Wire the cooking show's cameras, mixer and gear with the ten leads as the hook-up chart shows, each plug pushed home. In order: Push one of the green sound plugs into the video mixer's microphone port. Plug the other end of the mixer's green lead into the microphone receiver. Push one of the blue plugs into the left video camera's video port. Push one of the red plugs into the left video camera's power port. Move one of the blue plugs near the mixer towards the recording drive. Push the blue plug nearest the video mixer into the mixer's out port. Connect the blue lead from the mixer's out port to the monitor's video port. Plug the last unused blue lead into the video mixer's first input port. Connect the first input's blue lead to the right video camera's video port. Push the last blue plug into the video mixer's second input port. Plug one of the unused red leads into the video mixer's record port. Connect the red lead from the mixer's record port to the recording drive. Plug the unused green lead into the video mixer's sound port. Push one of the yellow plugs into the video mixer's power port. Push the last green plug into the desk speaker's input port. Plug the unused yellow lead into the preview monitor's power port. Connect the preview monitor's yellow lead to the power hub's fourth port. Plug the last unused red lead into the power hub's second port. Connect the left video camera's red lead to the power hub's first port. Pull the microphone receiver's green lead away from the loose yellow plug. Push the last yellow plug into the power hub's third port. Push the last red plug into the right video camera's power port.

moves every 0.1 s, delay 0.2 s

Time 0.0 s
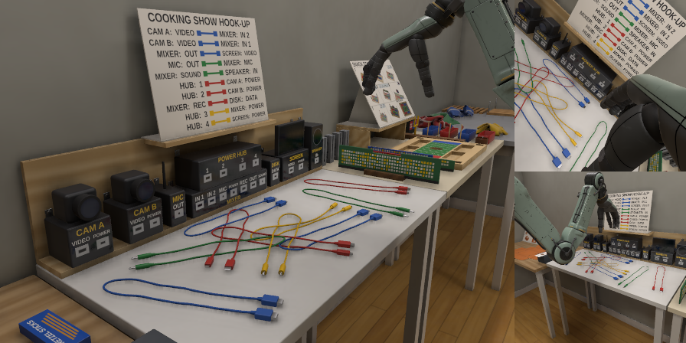C516 R583521501500600500413500549115t519487648i527625649m505626650r484626645e645531450

hold
Rm500498500
Ri497500500m500477498r500488501
Ri495500500m501448482r500451492
Ri493500499m502436455r502430465
Rm502453450r503440438
Rm502480464r504472445
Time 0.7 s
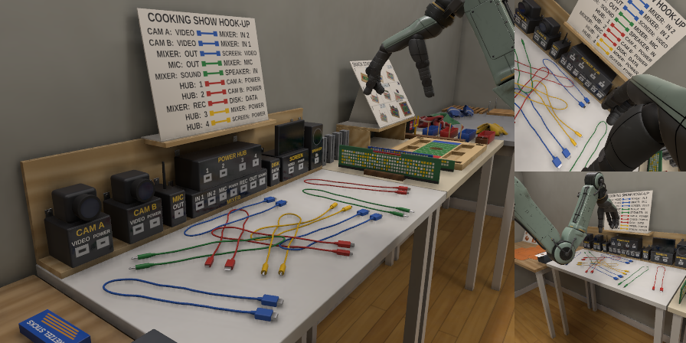C516 R583521501500600500413500549099t519487648i523624649m506586640r483592643e645531450

hold
Rm500498492r500500491
Ri500501500m500500494
R497502499500501500500t500503501i500497500m500500496
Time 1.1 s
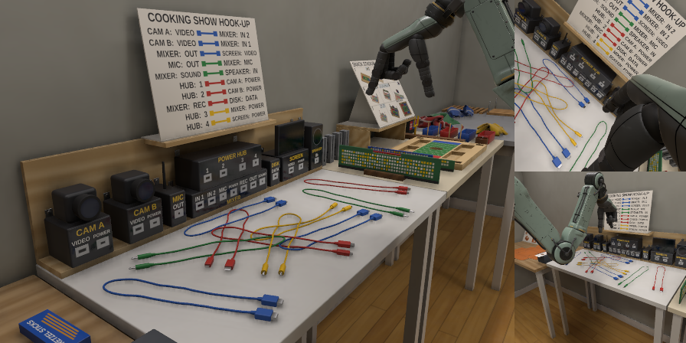C516 R583521501500600500413500549081t520487647i520621650m508553595r487548581e645531450

R491506497499502501500t500507501i500494500
R481513493497504501500t500510501i500491500
R472520489496506501500t500511500i500490500
R465524487496507502500t500510500i500490500
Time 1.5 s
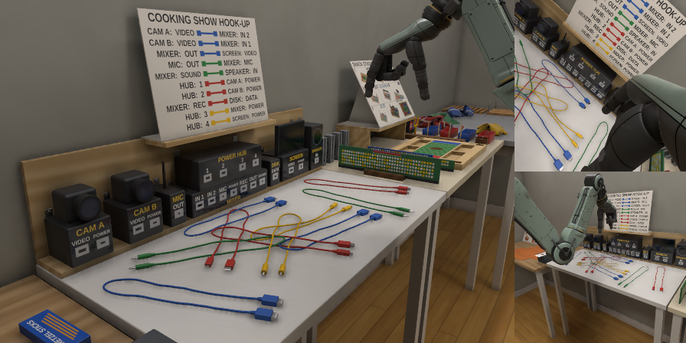C516 R580523500499600499414500551073t520492649i520616650m508553590r487548580e645532449

R462526486496508503500t500510500i500489498
R461527485496508504500t500510500i500489492
R460528485497508504500t500510496i501490487
R460528485497509504500t501511488i502491483
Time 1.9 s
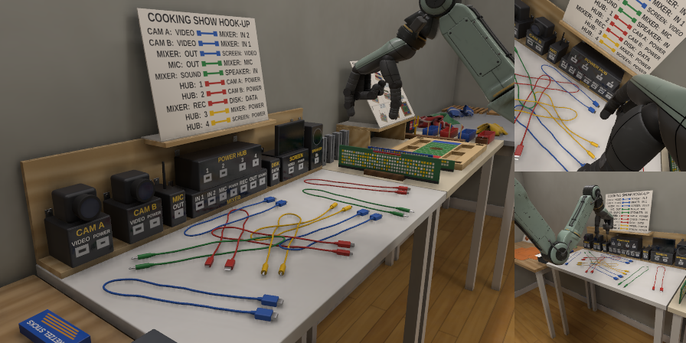C516 R565533494496600492420502560053t520505649i520601649m508553590r487548580e643533443

R460527485496509504500t501510484i502492488
R460527485496509505500t501508484i501491494
R461527486497509505500t501508491i500496499
R461527486497509505500t501509496i500496500
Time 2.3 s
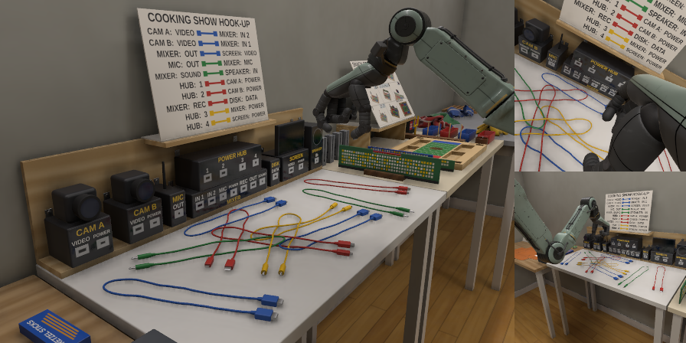C516 R546546487490599486429503570032t521519635i522588631m508553590r487548580e639533437

R460527485497509505500t500504501i500499500
R460527485497508505500t500503501i501493498m500500498r500500498
R460527485497508505500t500495499i500498500m500499500r500500499
R461527485497509505500t500499498i500498500m500500501
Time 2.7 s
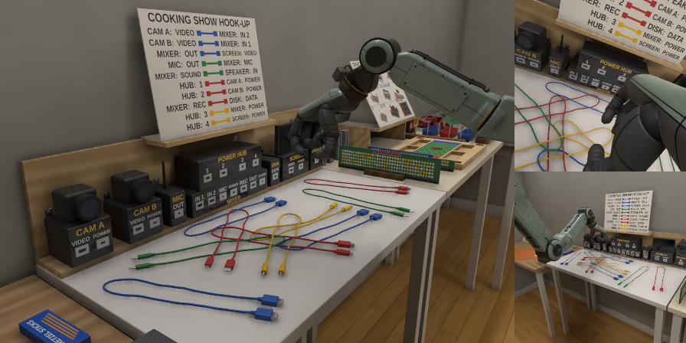C516 R528558481482597483439503579022t522527630i523584630m508553590r487548580e634532434

R460527485497509506500t501503499i500501501m500500501r500500501
R461527486497509506500
R462525486498509506500t500505500
R464523486498508505500t500506498i501493498m500500498r500500499
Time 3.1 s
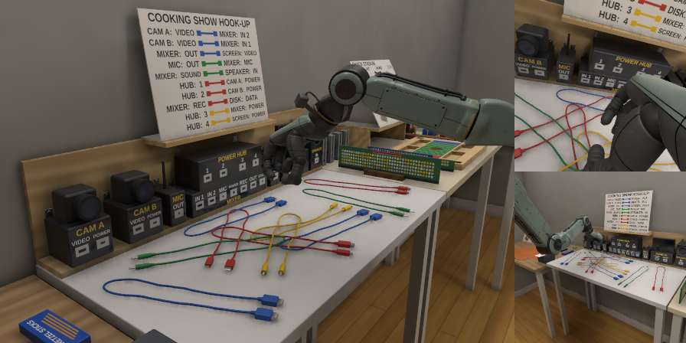C516 R510571474474594480449504586020t522528629i523581630m508552590r487548580e626528432

R468521488498507505500t500501500i499500500m500501500r499500500
R472518490499507505500i500501500m500500501r499500500
R478514492500505503500m500500501r500500501
R486508495500503502500
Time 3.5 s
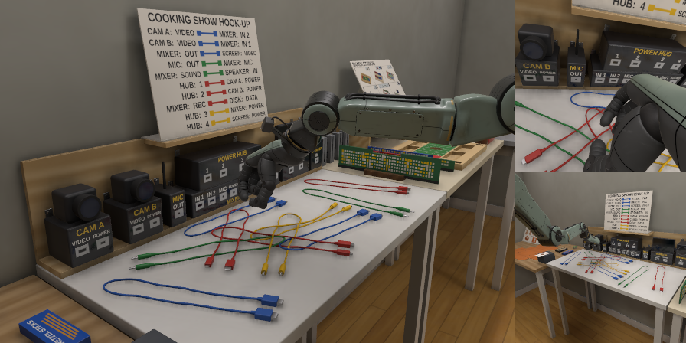C516 R495581469465592480459504591014t522533628i523579630m508553589r486548579e615521430

R493503498500502502500
R498500500500501501500
R500499500
hold
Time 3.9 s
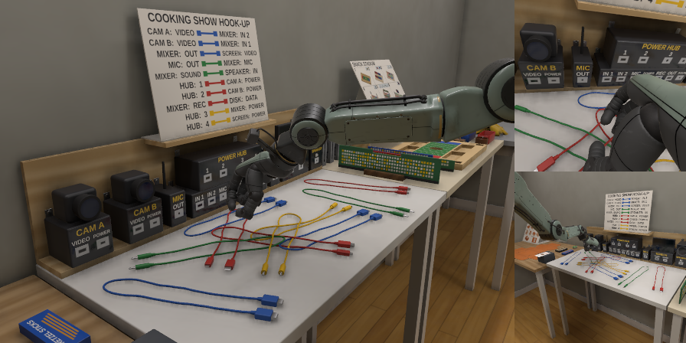C516 R489584467462591482463503593016t522531629i523581630m508552590r487548580e608515429

hold
R501500501
R502500501 B502500501
R503500500 B503500502
R503500500 B503500502
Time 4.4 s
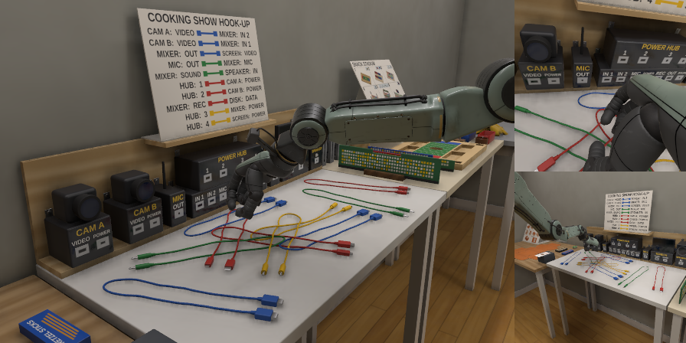C516 R490584467462591482463503593016t522531629i523581630m508552590r487548580e608515429

R504500500500501500500 B504500503
R505500500 B506500504
R506500500 B506500504
R507501501 B507500505
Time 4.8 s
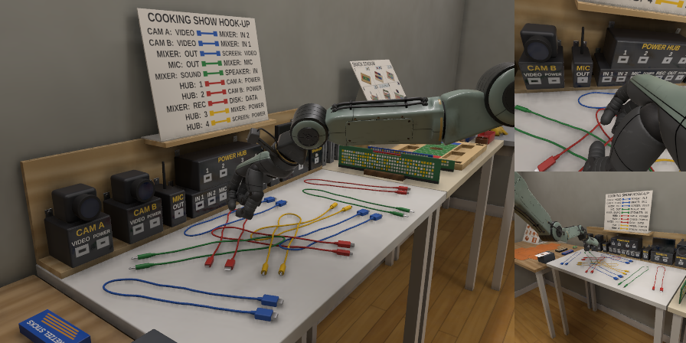C516 R489584466462591482463503593016t522531629i523581630m508552590r487548580e608517429

R509500502500501500500 B508500505
R510500502 B509500506
R511500503500501500500 B510500506
R511500503500501500500 B511500507
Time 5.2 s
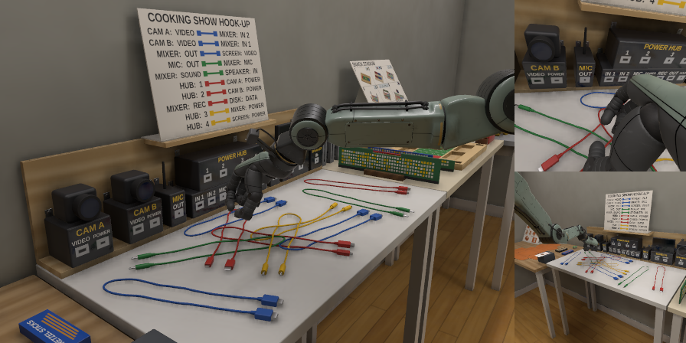C516 R489584465462591481463503593016t522531629i523581630m508552590r487548580e609520429

R512501503500501500500 B511500507
R513501503500501500500 B512500508
R514500504500501500500 B512500508
R515500505500502499500 B513500509
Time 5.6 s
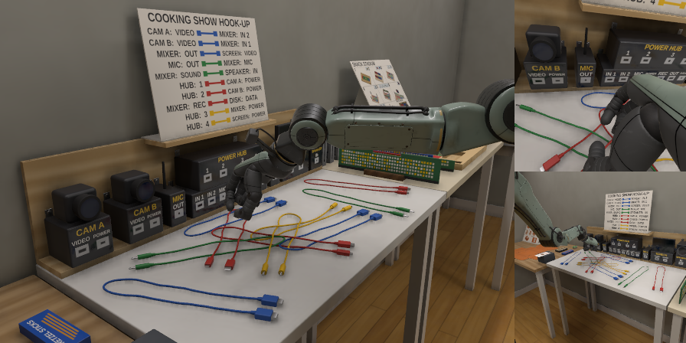C516 R489584465462591481462503593016t522531629i523581630m508552590r487548580e609524429

R515500505 B514500509
R515500505500502500500 B514500509
R516501506 B515500509
R517500506500501500500 B516500510
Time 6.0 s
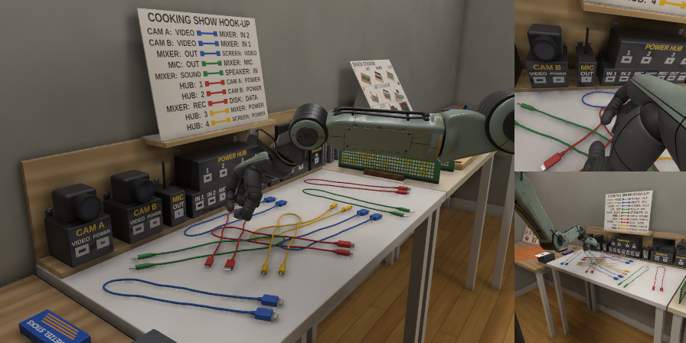C516 R489584464462591481462503592016t522531629i523581630m508552590r487548580e609528429

R517500505500502500500 B516500511
R517501505500502500500 B516500511
R518501506500502500500 B516500510
R519500508500502500500 B516500510
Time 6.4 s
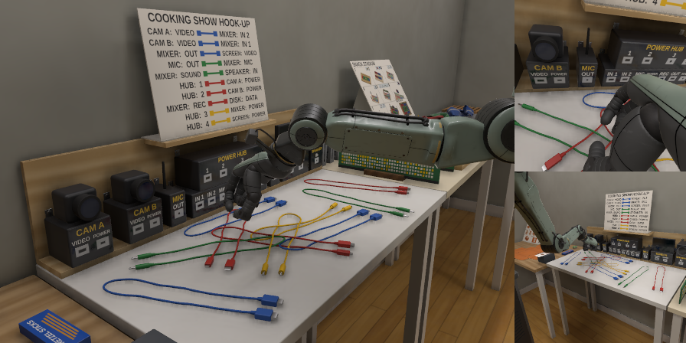C516 R488584464462591481462503592016t522531629i523581630m508552590r487548580e609532430

R519500508500502500500 B516500511
R519500506499502500500 B517500511
R519500506500502499500 B517500511
R519501507500502499500 B517500511
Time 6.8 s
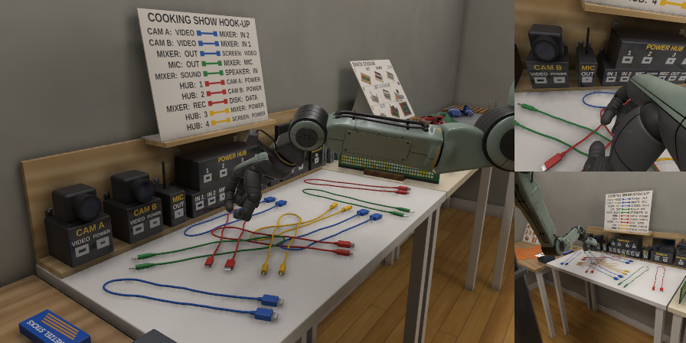C516 R488584464462590481462503592016t522531629i523581630m508552590r487548580e610536430

R518500507500502500500 B517500511
R518500507500502500500 B517500511
R519501507500502500500 B516500511
R519500508500502500500 B516500511
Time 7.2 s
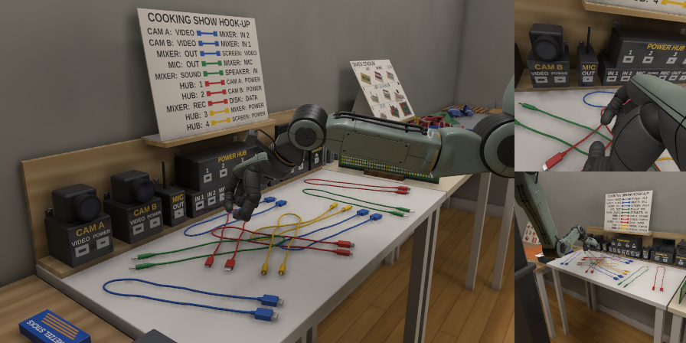C516 R488584464462590481461503592016t522531629i523581630m508552590r487548580e609539431

R518500508500502500500 B516500510
R517500507500502500500 B516500510
R517500507500502500500 B515500510
R517500507500502499500 B515500510
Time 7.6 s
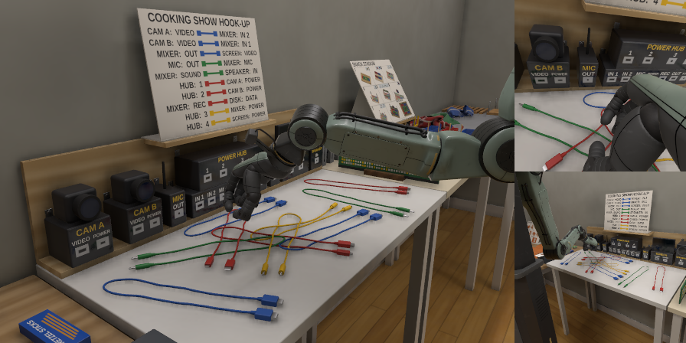C516 R488584464462590481461503592016t522531629i523581630m508552590r487548580e609541431

R517500506500502499500 B514500509
R516501506500502500500 B514500509
R515500507500502500500 B513500508
R514500507500502500500 B513500508
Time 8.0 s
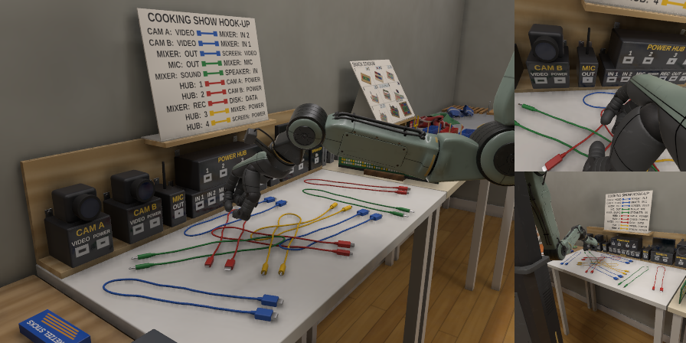C516 R488584464462591481462504592016t522531629i523581630m508552590r487548580e609542431

R513500506 B512500508
R513500505500501500500 B511500507
R512500505500502500500 B510500506
R511499505500502500500 B510500506
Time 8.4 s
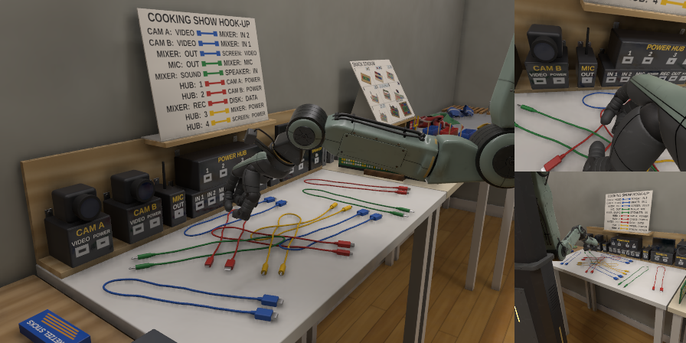C516 R488584465462590481461504592016t522531629i523581630m508552590r487548580e609543431

R510500505 B509500506
R509501504500501500500 B508500505
R508500504 B507500504
R508500504500501500500 B506500504
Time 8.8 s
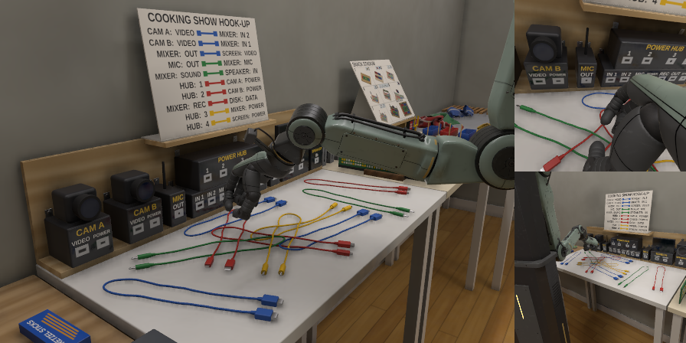C516 R488584465462590481462504592016t522531629i523581630m508552590r487548580e608544431

R507500503 B505500504
R505500503500501500500 B504500503
R504500503 B503500502
R503500503500501500500 B503500501
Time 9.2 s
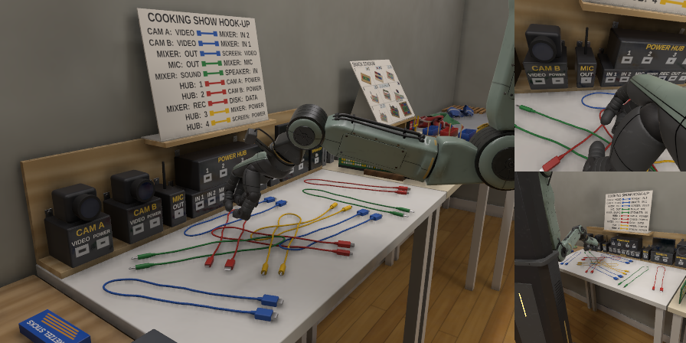C516 R488584465462590481462504592016t522531629i523581630m508552590r487548580e608544431

R502499503
R504500503
R506500503500501500500 B500500501
R505500502 B501500502
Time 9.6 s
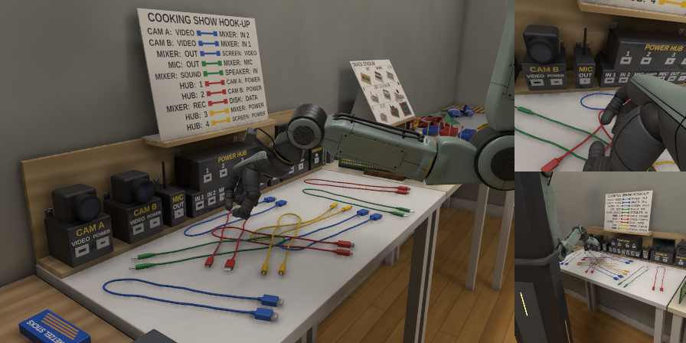C516 R488584466462590481463504593016t522531629i523581630m508552590r487548580e608544431

R503500501 B501500504
R502500502501501499500 B502500505
R503500503 B503500507
R504500504500501500500 B503500509
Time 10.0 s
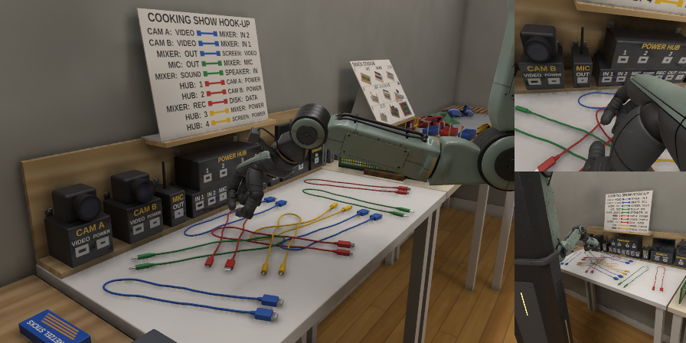C516 R489584466462590481463504593016t522531629i523581630m508552590r487548580e609544431

R506500506 B503500510
R507500507500502500500 B504500511
R507500509500502500500 B505500513
R508500510500502500500 B505500514
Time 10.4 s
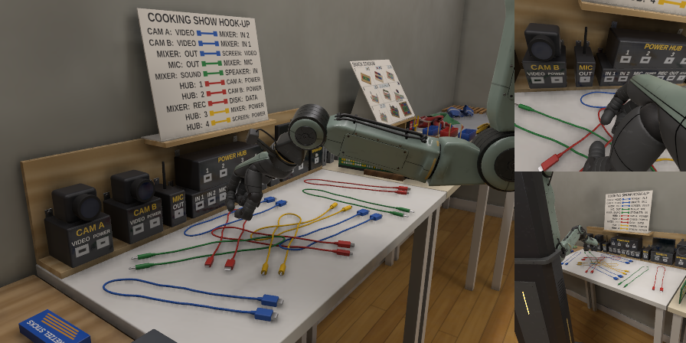C516 R489584465462591481462503592016t522531629i523581630m508552590r487548580e609544430

R509501511500503500500 B505500515
R510500512500503500500 B506500516
R510499514500503500500 B507500518
R510500515500503500500 B507500519
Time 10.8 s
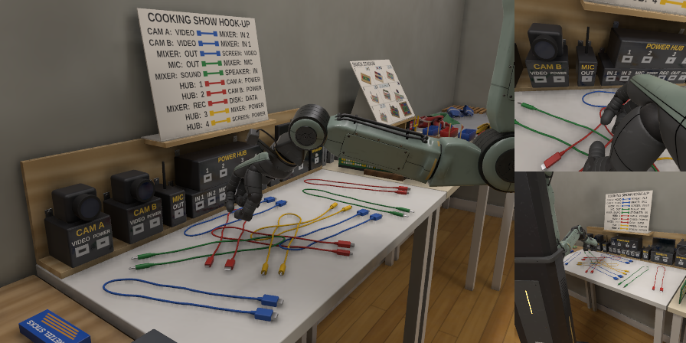C516 R489584464462591481462504592016t522531629i523581630m508552590r487548580e609544429

R511501515500503500500 B507500519
R512500516500504500500 B507500520
R513500518501504500500 B507500521
R513500518501504500500 B508500522
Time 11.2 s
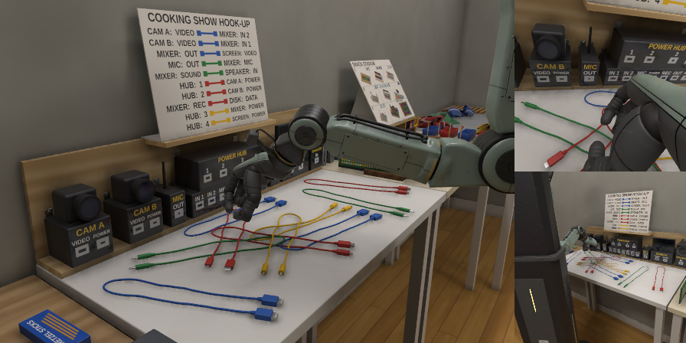C516 R488584463462590480460504592016t522531629i523581630m508552590r487548580e609544428

R514500519500504500500 B508500523
R514500520500505499500 B508500523
R514500520500505500500 B509500523
R514500521501505500500 B509500524
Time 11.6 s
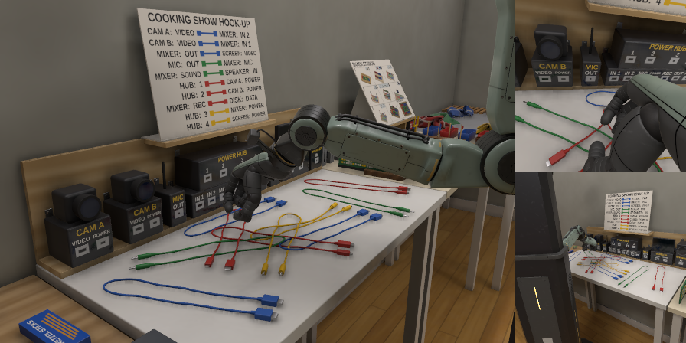C516 R488584462462590480460504591016t522531629i523581630m508552590r487548580e608544426

R515501522501505500500 B509500524
R515500521500505500500 B509500524
R515500521500505500500 B509500524
R515500522501505499500 B508500524
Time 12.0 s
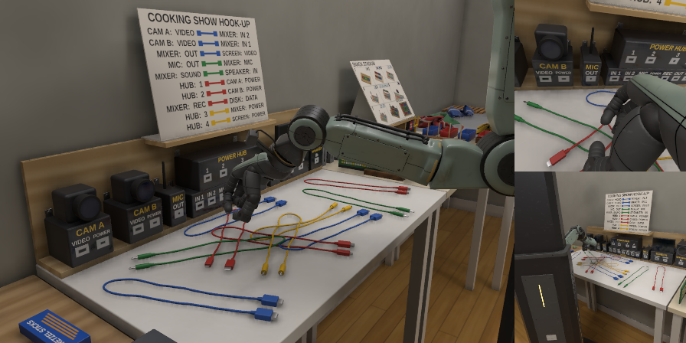C516 R488584462462590480460503592016t522531629i523581630m508552590r487548580e608544423

R515500522501505499500 B508500524
R515500522500505500500 B509500524
R514500522500505500500 B509500523
R513500522500504500500 B508500523
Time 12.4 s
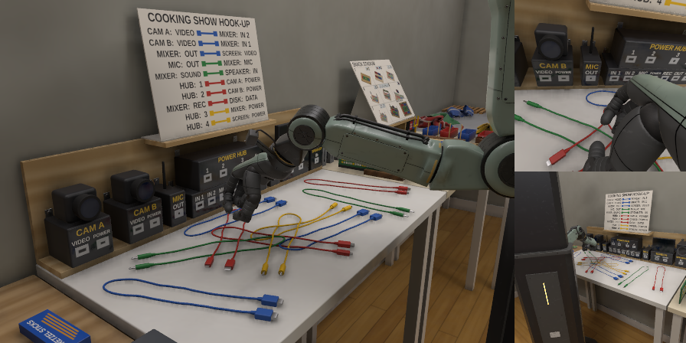C516 R488584462463591480460504592016t522531629i523581630m508552590r487548580e607544420

R514500521501504500500 B508500522
R514500520501505500500 B508500521
R514500520500505500500 B508500521
R513500520500505500500 B507500520
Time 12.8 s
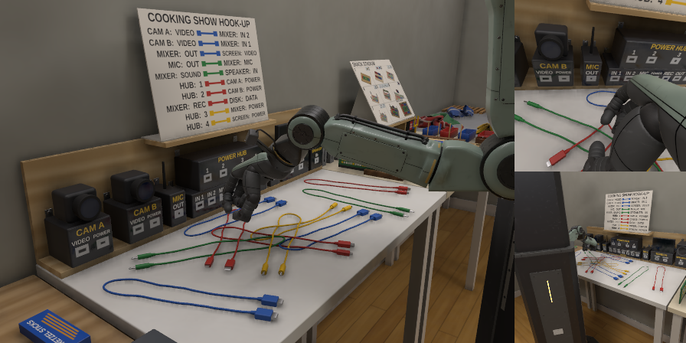C516 R488584462462590480459504591016t522531629i523581630m508552590r487548580e605543417

R512500519501505499500 B507500519
R512500518501504499500 B507500518
R511500517500504500500 B506500517
R510500516500504500500 B505500516
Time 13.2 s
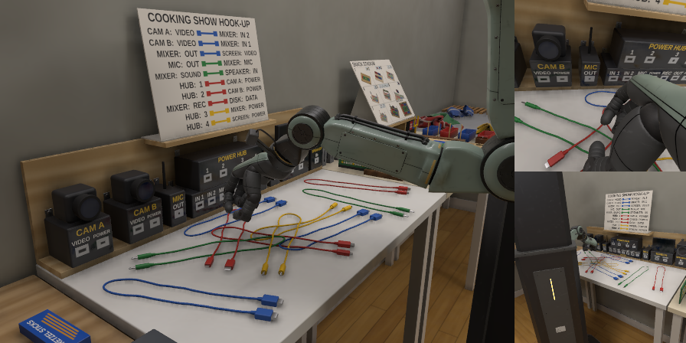C516 R488584463462591480460504592016t522531629i523581630m508552590r487548580e604543414

R510500516501503500500 B505500514
R510500515501503500500 B505500513
R508500513500503500500 B505500512
R507500511500503500500 B504500511
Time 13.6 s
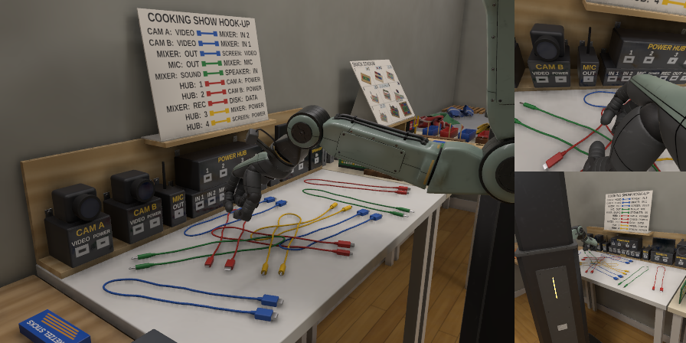C516 R488584464462591480461503592016t522531629i523581630m508552590r487548580e602543411

R506500511500503500500 B503500509
R506500510 B503500508
R506500509501502500500 B503500506
R504500506 B502500505
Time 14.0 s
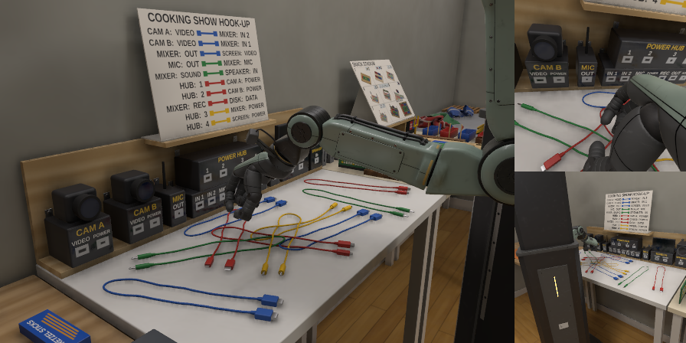C516 R489584465462590480462504592016t522531629i523581630m508552590r487548580e601543409

R502500505500502500500
R502500505 B501500501
R502500504
R501500502
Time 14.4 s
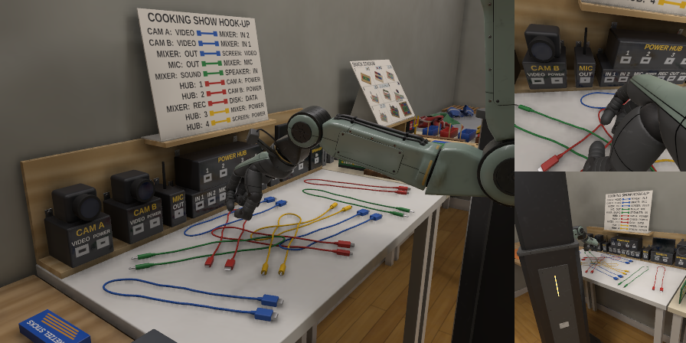C516 R489584466462590481462503593016t522531629i523581630m508552590r487548580e601543408

R500500501500501499500
hold
R500499500500500500500
hold
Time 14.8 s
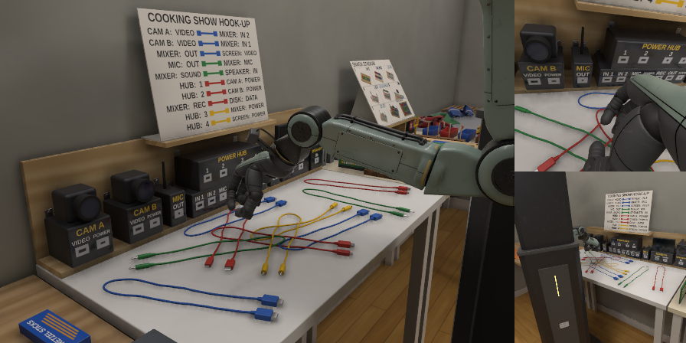C516 R489584467462591481463504593016t522531629i523581630m508552590r487548580e600543408

hold
R492501498500501500500t500502499i500499500
R481503496500502500500t500505500i500496501
R467506494499504501500t500506498i500495498m500500499r500500498
